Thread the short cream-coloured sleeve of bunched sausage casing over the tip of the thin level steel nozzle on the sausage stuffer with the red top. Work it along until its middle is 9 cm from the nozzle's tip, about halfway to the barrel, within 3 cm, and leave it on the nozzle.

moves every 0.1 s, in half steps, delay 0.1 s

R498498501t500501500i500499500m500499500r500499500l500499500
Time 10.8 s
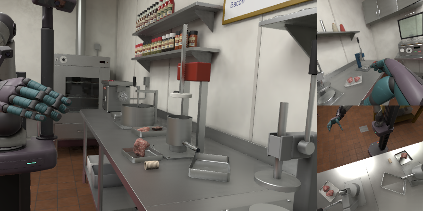C506 R450521384583550525546463419096t515488623i521606624m504606625r487607622l472604602e370467467

R505502511499500503500t500508501i500492501m500495500r500494500l500496503
R514506529498502505500t500515503i500491502m500493500r500492500l500495503
R532512556496506512500t500507501i500494501m500495500r500496500l500498501
R547520582495508519500i500497500m500495500r500495500l500499501
R562526602495510524500t500506500i500497500m500498500r500497500l500497501
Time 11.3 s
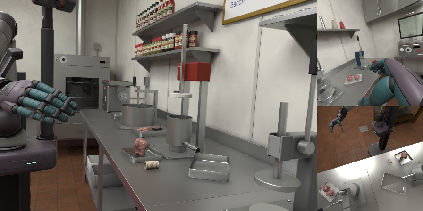C506 R454523390581554522546464419084t515499625i521596626m504600625r488600622l472599605e369466470

R568530612494510526500t501525500i500488501m500493500
R571532618493510529500t500506500i500497500m500497500
R571532618493512529500t500490499i500504499m500499500
R571532620493512529500m500502500
R570534621494512526500
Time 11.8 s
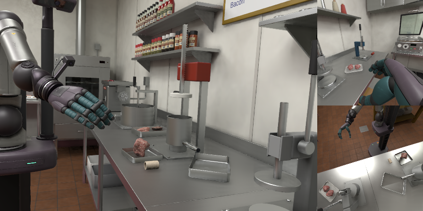C506 R469530413570570514546470417076t515503625i521593626m504595625r488597622l472597606e366463484

R566536622494510526500
R560538623494510526500
R554538625493508525500
R549540627494508522500
R540542628495508519500
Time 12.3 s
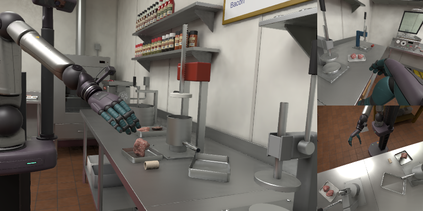C506 R482539439556583506546475415083t515498625i521596625m504596625r488597622l472597606e367462489

R534544629495508519500
R526544630496508517500
R520546630497506514500
R511548632496504512500
R505548632498504510500
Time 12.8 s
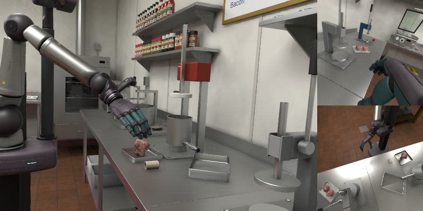C506 R489549466545589500544478413083t515498625i521596625m504596625r488597622l472597606e375463489

R499548633498504510500
R494550632499502507500
R487550631499502507500
R483552631
R478550630
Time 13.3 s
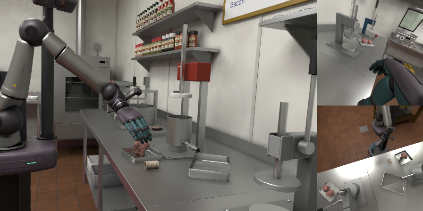C506 R488560494539592498543479412083t515498625i521596625m504596625r488597622l472597606e386466492

R478552628499500503500
R478550628
R478552628500502504500
R479550626
R478550624
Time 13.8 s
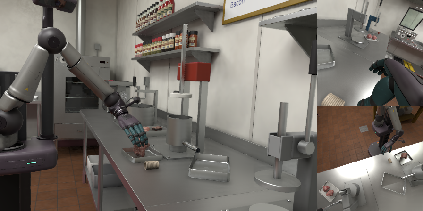C506 R484571522537593497542480412083t515498625i521596625m504596625r488597622l472597606e399472501

R481542605501500502500
R484532582
R490520550
hold
R497502508
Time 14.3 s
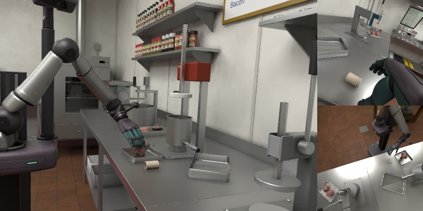C506 R481578541536593497542480412083t515498625i521596625m504596625r488597622l472597606e408479512

R498498501
hold
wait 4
R497498497
hold
hold
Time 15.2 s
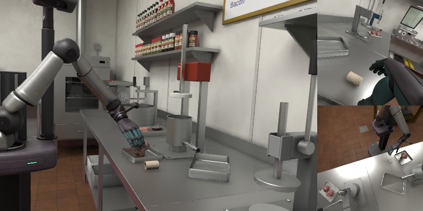C506 R481578541536593497543480412083t515498625i521596625m504596625r488597622l472597606e408480512

hold
R501500497i500498500m500499500r500499500l501494503
R510510494498500501500t500510500i500495500m500490500r500489500l501491504
R524522486i500495500
R543538478498502501500t500504500i500495500m500495500r500495500
R555548471497502499500t500503500i500494500m500497500r500498500
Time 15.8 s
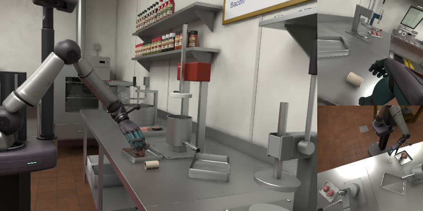C506 R484581540536593496543480412068t515506625i521591625m504587625r488587622l473589609e410481512

R552546474t500504500i500497500
R541538479t501518499i500492500m500495499
R524520486t500504500i500496500m500498500
R510510492t500496500i500501500m500501500
Rt499491500i500503500
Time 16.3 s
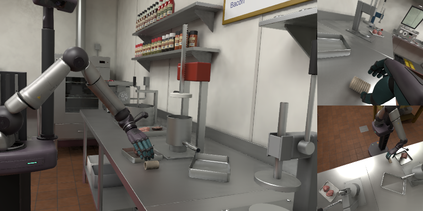C506 R493589535536593495542479412056t515513625i521583625m504584625r488586622l473588610e417487513

hold
hold
hold
R504510500t500505500i500495500m500495500r500495500l500498500
R509522501
R515534500t500505500i500495500m500495500r500495500l500498499
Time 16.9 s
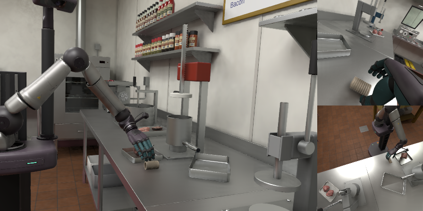C506 R494591535536593495542479412055t515512624i521582625m504582625r488583622l473586610e418489514

R517538499499502498500t500504500i500495500m500495500r500495500l500497499
R517536499t500504500i500495500m500495500r500495500l500496500
R513532501t500504500i500495500m500495500r500495500l499495500
R508522499t500504500i500495500m500495500r500495500l500495500
Rt500504500i500495500m500495500r500495500l500495500
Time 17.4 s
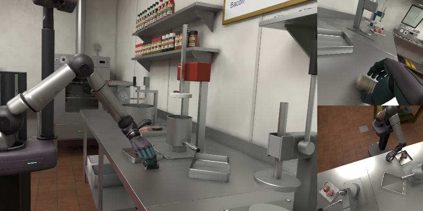C506 R497598535537593494541478411043t515517624i521575625m504575625r488576622l472580609e422493516

Rt500504500i500495500m500495500r500495500l500495500
Rt500504500i500495500m500495500r500495500l500495500
Rt500504500i500495500m500495500r500495500l500495500
Rt499500500i501500500m500495500r500495500l500495500
Rt500504499i500498499m500500499r500495500l500493500
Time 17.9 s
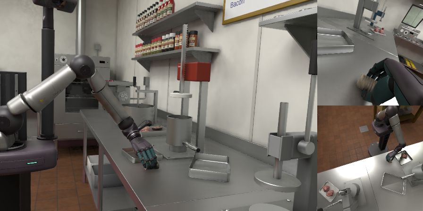C506 R498598535537593494541478411033t515521625i521569626m504568626r488568622l473572609e423494516

Rt500509498i500496499m500500499
Rt501514497i499494499m500499499r500498499
R498498501t500512498r500498499
Rt500512498i500493499m500497500l500499500
Rt500511498
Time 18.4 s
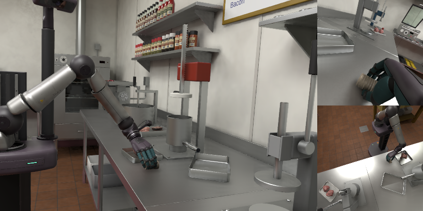C506 R498598535537593494541478411031t516522624i521569626m504569625r487566622l472566609e423494516

R498498501i500493498m500497499
hold
R498498501
hold
hold
R503486501500494500500
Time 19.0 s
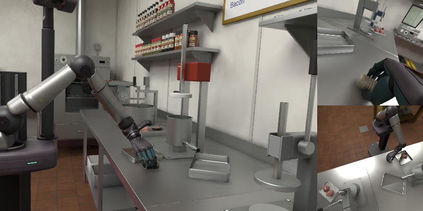C506 R498598536537593494541478411031t516522624i521569625m504568625r487566622l472565609e423495516

R509472501500486500500
R518450501499474498500
R525436503497466499500
R534430503497460497500t499511498
R541436505497456497500
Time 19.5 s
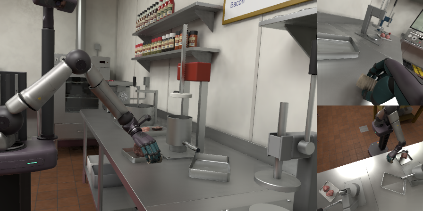C506 R501590536538593499554477419031t516522624i521569625m504568625r487566622l472565609e420490513

R547450504498454496500
R551462503498454496500
R557474502498454496500
R560482503498454494500
R562490504500454494500
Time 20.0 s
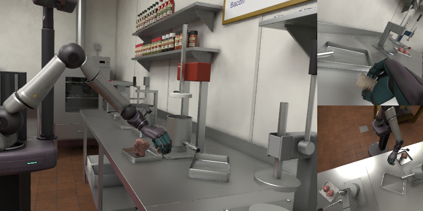C506 R514581538538592511579474444031t515522624i521568625m504568625r487566622l472565609e416485505

R564494504500454494500
R564494504500454496500
R566496503500454496500
R566496503500454496500
R567498505500454494500
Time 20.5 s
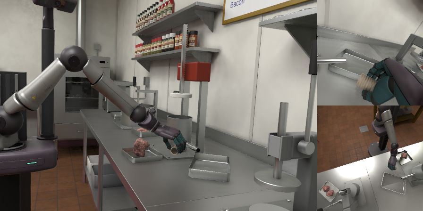C506 R527580539535591522591472471031t515522624i521568625m504568625r487566622l472565609e420488500

R567498505500454494500
R567498505500454494500
R566500507500454494500
R566502512500454494500
R566506518500454494500
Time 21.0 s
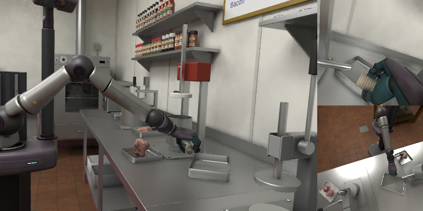C506 R541580541529590533595468503031t515522624i521568625m504568625r487566622l472565609e427496495

R565510525498454494500
R560514529498456494500t498511498
R554518532498460496500
R542516528500468496500
R529514523500476496500
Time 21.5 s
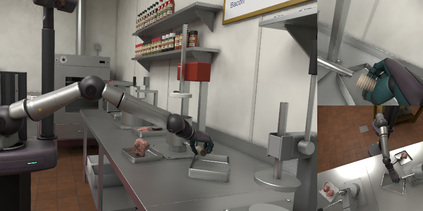C506 R554583546520590539588466534031t514522624i521568625m504568625r487566622l472565609e438515500

R514506514501486497500
hold
hold
hold
hold
R492500508t500512498
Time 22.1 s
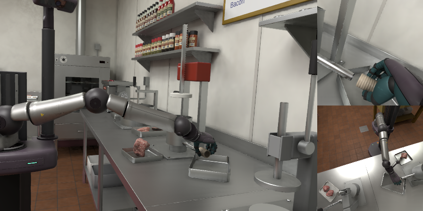C506 R557585548518589541584464541031t514522624i521568625m504568625r487566622l472565609e442526501

R488504514500502500500
R486504519
R487502521
R488498522
R485498526
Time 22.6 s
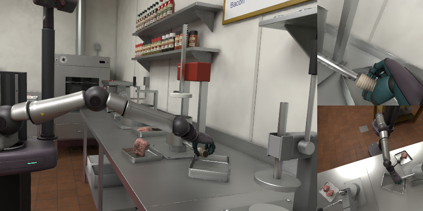C506 R556586551518589541584465540031t514522624i521568625m504568625r487566622l472565609e441525502

R481498538
R476498551
R473498561
R471498566
R469498567
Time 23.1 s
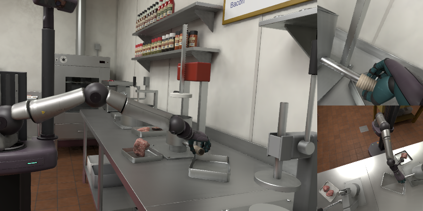C506 R552586561518589541584465540031t514522624i521568625m504568625r487566622l472565609e440521506

R469498567e491490530
R469498567e493492529
R471498566t501512498i500494499e492496532
R475500560e489498531
R478500550
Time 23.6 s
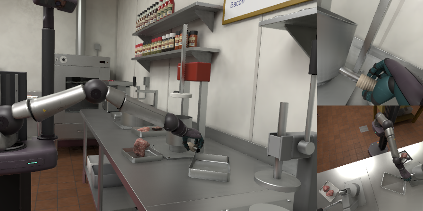C506 R547586575518589541584465540031t515522625i521568625m504568625r487566622l472565609e438518512

R485500532
hold
hold
hold
hold
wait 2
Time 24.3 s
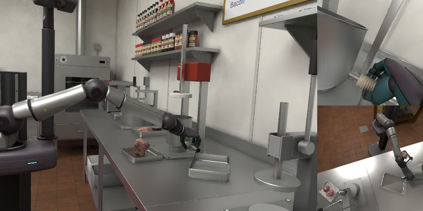C506 R545586581518589541584465540031t515522625i521568625m504568625r487566622l472565609e437518516

R495498498
hold
hold
R497498499
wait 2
Rt500506499i500497499m500499500r500499500
Rt501500500i500499500m500499500r500499500
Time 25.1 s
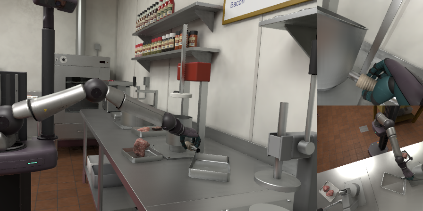C506 R544586580518589541584465540032t515522625i521569625m504568625r487566622l472565609e437517516

Rt500498500i500502500m500502500r500502500l500502500
Rt500496500i500504500m500504500r500505500l500505500
Rt499491500i500512500m500511500r500515500l500515500
Rt499486500i500516500m500516500r500515500l499521500
Rt500490500r500513500l500517500
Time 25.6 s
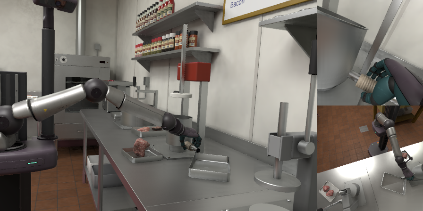C506 R544586580518589541584465540047t515515625i521577626m504576625r487576622l472576610e437517516

Rr500508500
hold
hold
R496492495
R492480490
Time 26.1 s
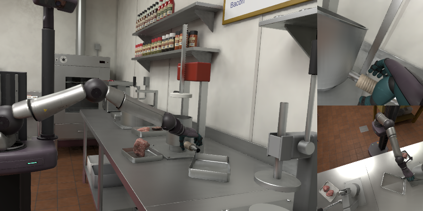C506 R544586580518589541584465540064t515507625i521586625m504586625r487587622l472589609e437517516

R490464482
R488452477
R487442469
R486432460
R487424453
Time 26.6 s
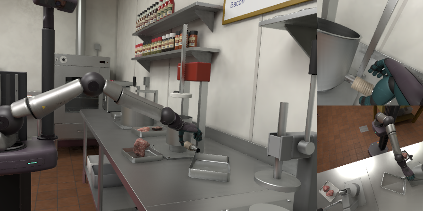C506 R543576575518589541584464540065t515507625i521586625m504586625r487587622l472589609e433509513

R487422449
R489428453
R490442461e483468481
R491460473
hold
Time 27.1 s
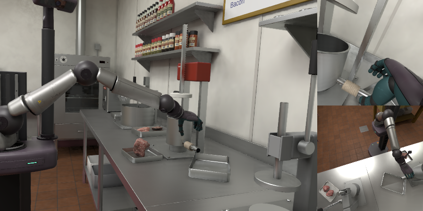C506 R541563566518589541584464540065t515507625i521586625m504586625r487587622l472589609e429499508

hold
hold
hold
hold
hold
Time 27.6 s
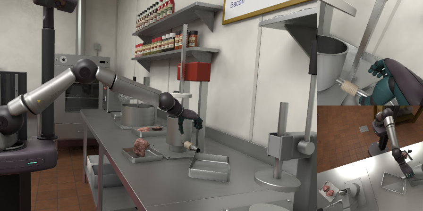C506 R541562566518589541584465540065t515507625i521586625m504586625r487587622l472589609e428499508

hold
hold
hold
hold
hold
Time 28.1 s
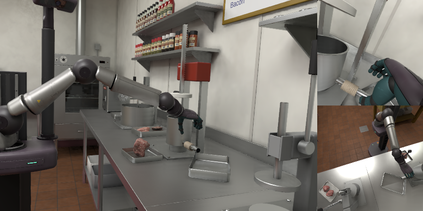C506 R541562566518589541584465540065t515507625i521586625m504586625r487587622l472589609e428499508

done
